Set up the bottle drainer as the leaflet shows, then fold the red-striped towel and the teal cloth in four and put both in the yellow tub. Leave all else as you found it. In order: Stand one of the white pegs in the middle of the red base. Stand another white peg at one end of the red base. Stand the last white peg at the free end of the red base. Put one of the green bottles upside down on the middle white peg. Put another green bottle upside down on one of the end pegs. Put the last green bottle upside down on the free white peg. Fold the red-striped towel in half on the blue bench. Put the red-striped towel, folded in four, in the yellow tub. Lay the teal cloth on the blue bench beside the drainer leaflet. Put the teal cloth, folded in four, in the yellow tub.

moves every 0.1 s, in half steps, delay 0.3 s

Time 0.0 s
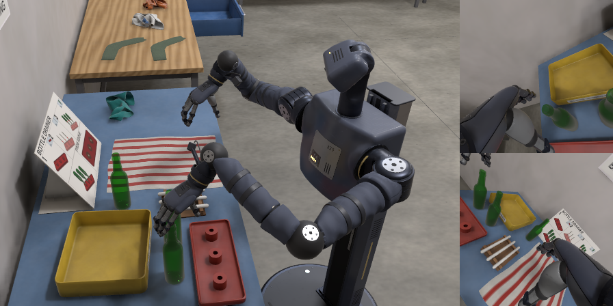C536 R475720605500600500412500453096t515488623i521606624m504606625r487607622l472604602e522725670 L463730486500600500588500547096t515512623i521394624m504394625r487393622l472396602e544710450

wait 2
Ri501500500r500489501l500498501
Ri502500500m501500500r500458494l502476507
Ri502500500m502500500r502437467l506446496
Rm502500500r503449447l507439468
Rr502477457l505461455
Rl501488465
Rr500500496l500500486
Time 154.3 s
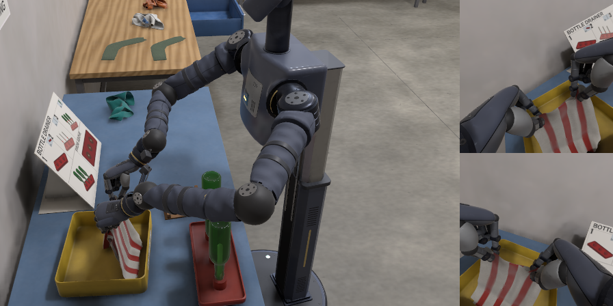C536 R412744520491591459401487493000t512537625i518550625m506545562r490543556l478542551e441707623 L414744495488596526599512500000t516463624i517449626m506455563r490457556l478458551e512677445

hold
hold
hold
hold
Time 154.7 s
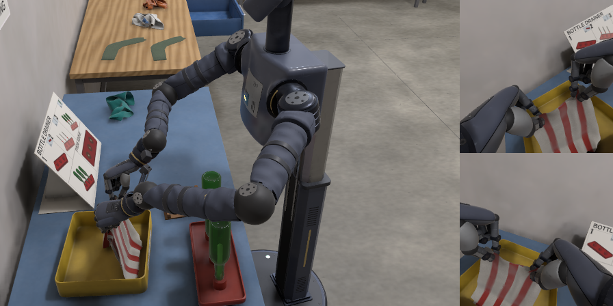C536 R412744520491591459401487493000t512537625i518550625m506545562r490543556l478542551e441707623 L414744495488596526599513500000t516463624i517449626m506455563r490457556l478458551e512677445

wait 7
R486512500500500502500 L486510500500502502500
R469524498501500506500 L471522497501502506500
R459532497501500508500 L461532497501500508500
R457536497501500508500t505515495i502484493 L455536497501500508500
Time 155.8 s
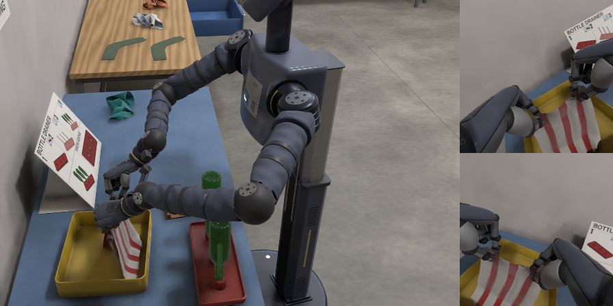C536 R412744520491591459401487493000t512537625i518550625m506545562r490543556l478542551e441707623 L414744495488596526599513500000t516463624i517449626m506455563r490457556l478458551e512677445

R457538497501500508500e503502490 L455540497501500508500
R459540497501500510500t505518494i503481492 L457540497501500510500
R460540499501500510500t506520493i504479490 L461542497501500510500
R464544498501500508500t507523491i505476488 L463544496501500508500
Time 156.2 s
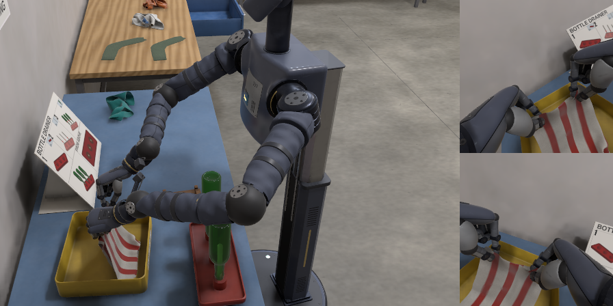C536 R403750520487591460402482493000t511537624i517550625m506545562r490543556l478542551e442708622 L406750494483595527598517500000t516463624i517449626m506455563r490457556l478458551e506681449

R466546498501500508500t507526490i505475487 L465546496501500508500
R468548498501502506500t507528488i505472485 L465548496501500508500
R468548498501502506500e511510472 L468552498501500506500
R469548498501500508500e510508470 L467548496501500506500
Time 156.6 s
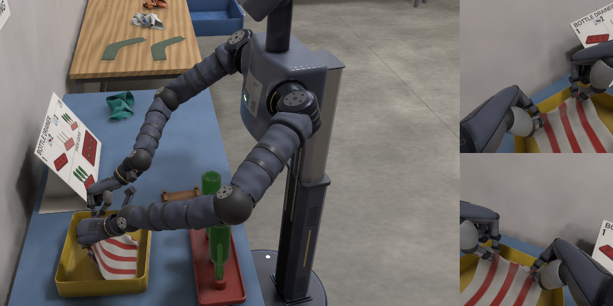C536 R394760519481590461403476492000t511537624i517550625m506545562r490543556l478542551e443710619 L397760493478593528597523499000t516463624i517448626m506455563r490457556l478458551e499687455

R472548499501500506500 L469546496501500506500
R476546499500502504500 L473544495499500506500
R480540498500502504500 L479542496499498504500
R486534498501500506500 L483536496500498504500
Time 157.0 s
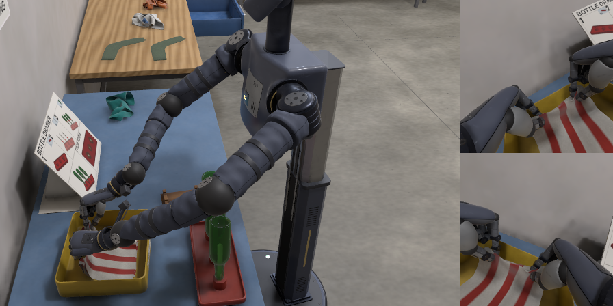C536 R387771518476589462405471492000t511537624i517549625m506545562r490543556l478542551e446712613 L390771493473592529596528499000t516463624i517448626m506455563r490457556l478458551e488687465

R492520499 L492522499
Rt506524490i504476487
Rt506517494i503483492
Rt505514496i502486494 L500498500
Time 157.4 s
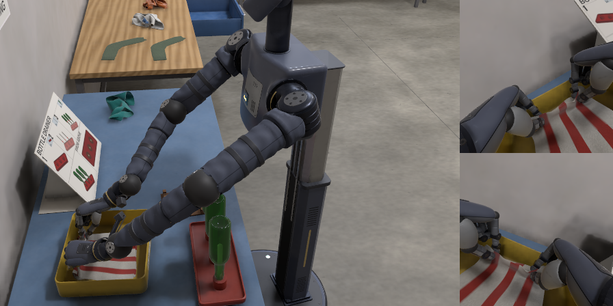C536 R382780518473589462406468492000t511537624i517549625m506545562r490543556l478542551e450715606 L384780492470591529595532500000t516463624i517448626m506455563r490457556l478458551e481692476

Ri502485494
hold
hold
hold
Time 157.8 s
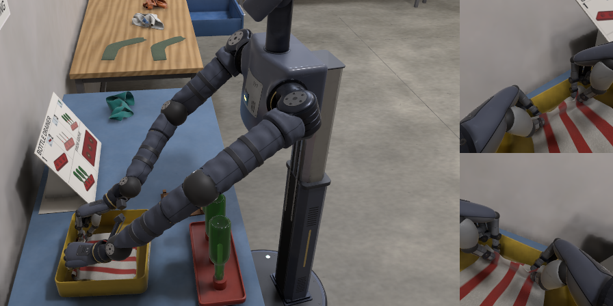C536 R382781518473588462406467492000t511537624i518550625m506545562r490543556l478542551e450715605 L384780492469591529595532500000t516463624i517448626m506455563r490457556l478458551e481693477

hold
Rt503514496i498488495m500500501r500500501 Lt502476490i505525488
Rt503506498i497496498m500499504r500498503l500500502 Lt500487494i502512494m500501504r500501503l501501503
Rt502495499i496510500m500501507r500497508l501498507 Lt499503499i499493499m500501509r500501504
Rt503490499i497517500m500499510r500498505l501498505 Lt499511500i499485500m500500508r500502508l501502507
Rt503489500i496520500m500499508l500499503 Lt499513501i499484500m500500506r500501504l500501504
Rt501493500i497514500m500499505r500500502l500500502 Lt499510501m500501503
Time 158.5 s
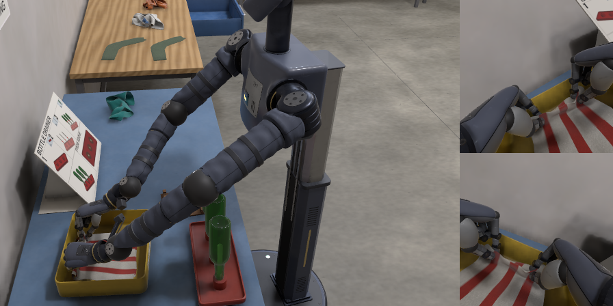C536 R382781518473588462406468492000t512536625i520549625m506545564r490543557l478542551e450715605 L384780492469591529595532500000t516463624i516448626m506456564r490457556l478459551e480693477

Ri498505500 Lt499504500i499496500m500500502r500500502l500500502
Rr500500502 Lm500500502
R502492502i500499500r500500502l500500502 L502494500t500499500m500500501
R502474504r500500502 L502476498i500501500r500500502l500500501
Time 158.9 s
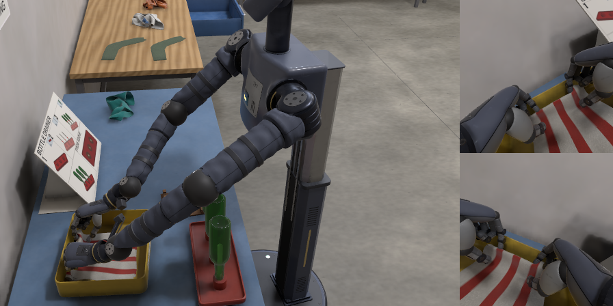C536 R382781518473588462406468492015t515526624i515568625m506543574r490541562l478540556e450715605 L384780492469591529595532500015t515474624i516432625m506456573r490459563l478461557e480693477

R503454506 L503456496
R505438507l501499501e472478538 L507438493
R507428511e469472542 L511428493
R506426519500500498500 L515426492
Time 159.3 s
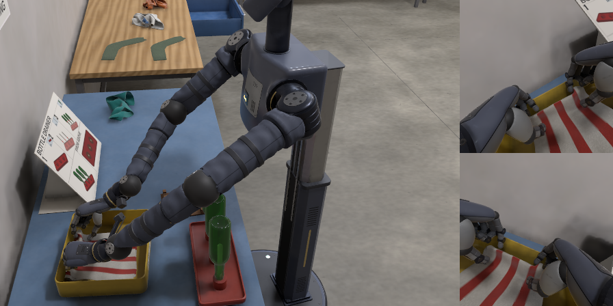C536 R382778518473588462406467492016t516525624i515568625m506544574r490541565l478540559e449715607 L384778492469591529595532500015t515474624i515431625m506457574r490459565l478461559e481692475

R502432530501502496500t499493500i500507500 L525430493498500500500t500507500i500494500
R496444547503506496500t499489500i500511500 L537436489496500500500t500512500i500489500e579518438
R491452562503508496500 L546438482496498502500e578516446
R487454578505508493500 L560434479495496505500
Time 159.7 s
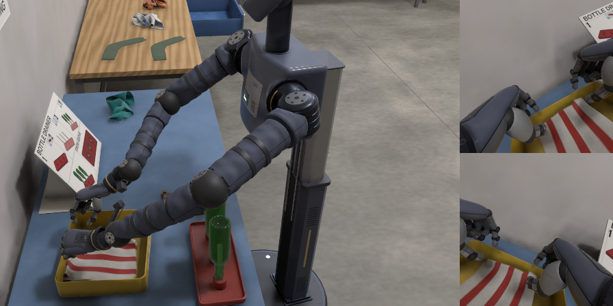C536 R383763521473588462406468493016t516525624i515568625m506544574r490541566l479539560e443710616 L386764490469591529595532500015t515474624i515432625m506457574r490459566l478461559e488683463

R485456594507510491500e483466577 L575432473492496503500
R485456605507512491500e488464580 L583430472490494503500
R483456605507512491500e494462579 L583430474491494505500
R483456605509512491500 L585430471490496503500
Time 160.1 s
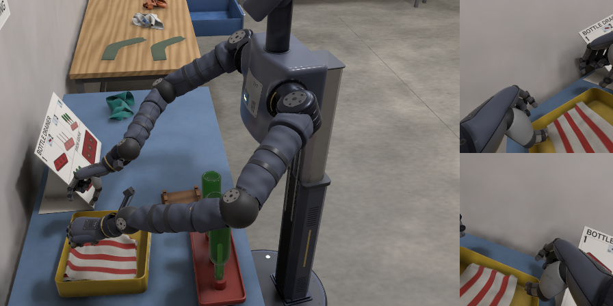C536 R381752534474591466404472497031t514515624i515579625m506544574r490541566l479539560e439705629 L396749486467591524594534500031t515485624i515421626m506457574r490459566l478461559e506687451

R482456603509512491500 L585432471492496503500
R482458603507512489500 L583432472492496503500
R483456605507512489500e510458567 L585434473492496503500
R483456605507512491500e512454565 L583432474490494503500
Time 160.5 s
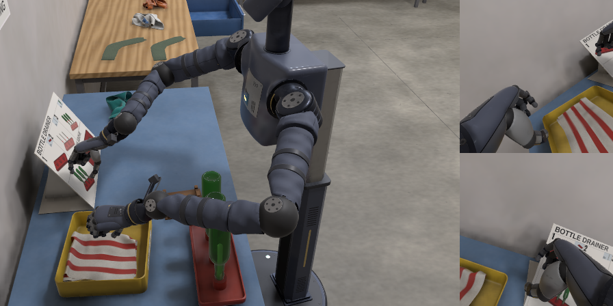C536 R378742558477594474403478504032t515514624i515579625m506544574r490541566l479539560e438697647 L414733479463592515593537502032t515486624i515421626m506457574r490459566l478461559e527683441

R483458605509512491500 L583432474490494501500
R483458605509512491500 L579436474492496501500
R482454603507512491500 L573442475494496503500
R482456603507512491500 L560454480496498502500
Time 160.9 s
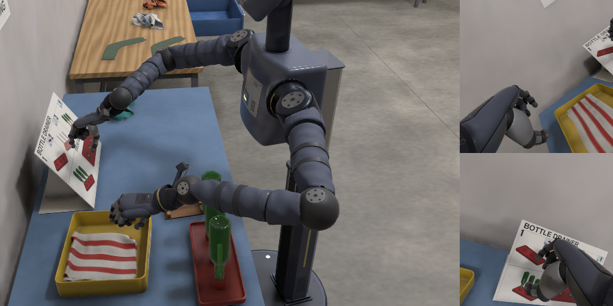C536 R374733581482596481402484512032t515514624i515579625m506544574r490541566l479539560e440688662 L433718472460591506591540503032t515486624i515421626m506457574r490459566l478461559e548672438

R482456603507512491500e522462544 L542466485496498500500
R483458605507512489500 L521484491
R480458603509512491500 L506496497
R480458603509512491500
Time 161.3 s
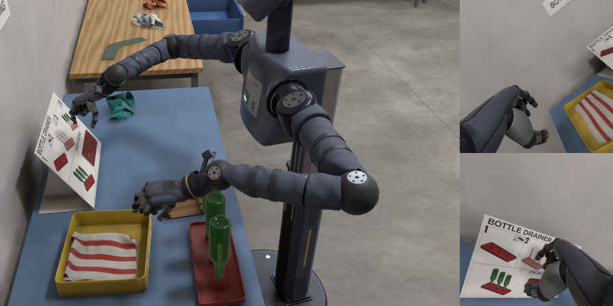C536 R370723604487598488403490521032t515514624i515579625m506544574r490541566l479539560e445681674 L449705467457590499590543504032t515486624i515421626m506457574r490459566l478461559e567663440

R480458603507512491500
R484458599507512491500
R487460592507510491500
R489470574505508493500
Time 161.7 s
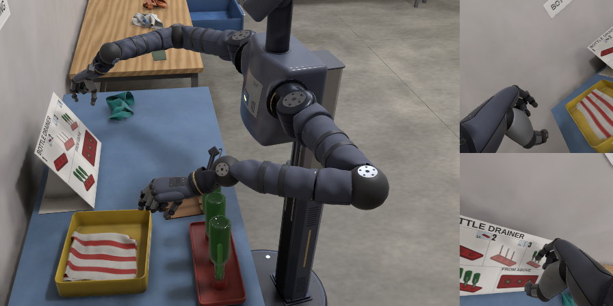C536 R366714628493600494404495529032t515514624i515579625m506544574r490541566l479539560e449674682 L452702466458591498590542504032t515486624i515421626m506457574r490459566l478461559e570661441

R490480552503506496500e503482506
R493488527e502486504
R497494508502502500500
hold
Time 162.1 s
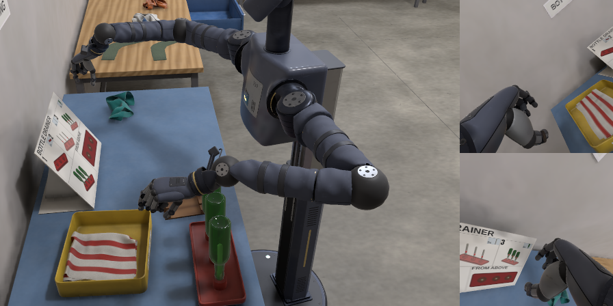C536 R363706648499600499407500536032t515514624i515579625m506544574r490541566l479539560e452670685 L452702466458591498591542504032t515486624i515421626m506457574r490459566l478461559e570661441

hold
hold
B500500503
B500500510
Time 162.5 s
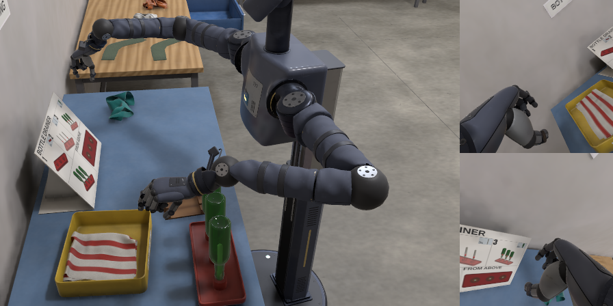C536 R362704651500600500407500538032t515514624i515579625m506544574r490541566l479539560e452669685 L452703466458591498591542504032t515486624i515421626m506457574r490459566l478461559e570661441

L500500500 B500500520
B500500528
R501498496 B500500536
L502500498 B500500543
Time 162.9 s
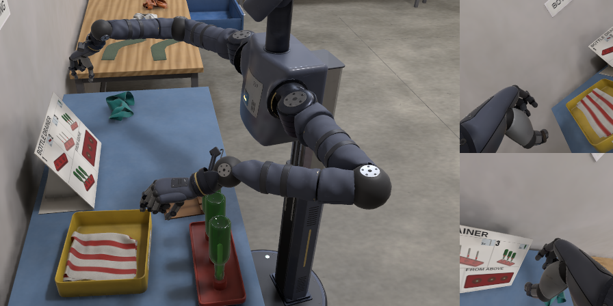C536 R361704648500600500407500536032t515514624i515579625m506544574r490541566l479539560e451669684 L454702464458591497590542506032t515486624i515421626m506457574r490459566l478461559e572661442

R500500498 L502500498 B500500550
R500500498 B500500556
L502500500 B500500562
B500500567
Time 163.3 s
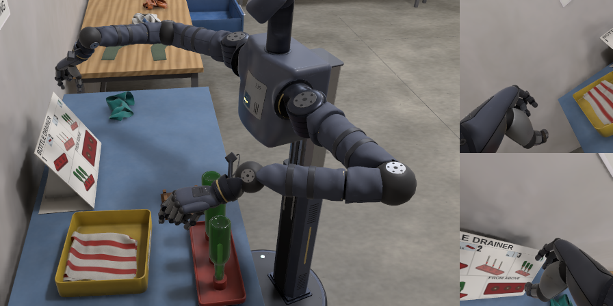C536 R354704625500600500403500525032t515514624i515579625m506544574r490541566l479539560e440669674 L468703454458591492589542516032t515486624i515421626m506457574r490459566l478461559e586661445

L504500500 B500500572
R500498498 B500500576
L502500500 B500500578
B500500580
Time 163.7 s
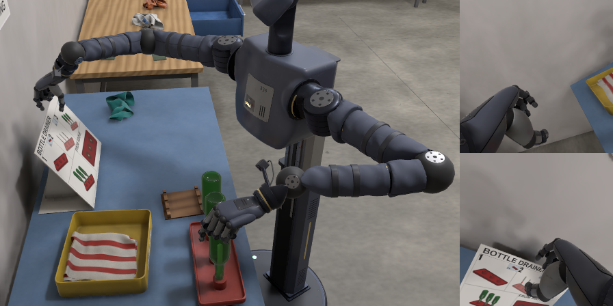C536 R348704587500600500400500505032t515514624i515579625m506544574r490541566l479539560e424669653 L494703442461591485584542533032t515486624i515421626m506457574r490459566l478461559e610661456

B500500581
R502500500 B500500582
B500500581
B500500579
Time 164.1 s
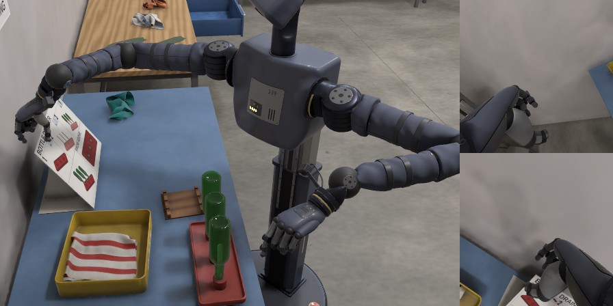C536 R352704539500600500402500481032t515514624i515579625m506544574r490541566l479539560e410669622 L529703434466591476574542553032t515486624i515421626m506457574r490459566l478461559e638661475

B500500576
B500500573
B500500569
R498500502 B500500563
